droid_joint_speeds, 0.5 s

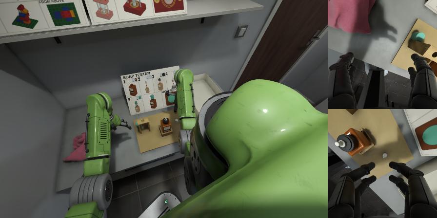R joints 39 0 45 68 117 151 134, 420 -477 969, -1 1 -100, 56 -83 -1, 31, tips 18 -23 147, 18 23 147, -18 23 147, -18 -23 147. L joints -33 25 29 56 125 142 -112, 522 -94 987, 0 0 -100, 0 -100 0, 126, tips 18 74 147, 18 -74 147, -18 -74 147, -18 74 147. Torso joints 808. Base. Camera 90 -54 1648, 46 -41 -79, -66 -75 0

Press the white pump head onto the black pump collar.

[0.05, 0.20, -0.60, 0.01, 0.55, -0.75, 0.26, 0.76, 0.000, 0.000, 0.000, 0.000, 0.000, 0.000, 0.000, 0.000, 0.000, 0.000, 0.000, 0.000, 0.00, 0.00, 0.00, 0.00, 0.00, 0.00, 0.00, 0.00, 0.000, 0.000, 0.000, 0.000, 0.000, 0.000, 0.000, 0.000, 0.000, 0.000, 0.000, 0.000, 0.000, 0.000, 0.000, 0.000]
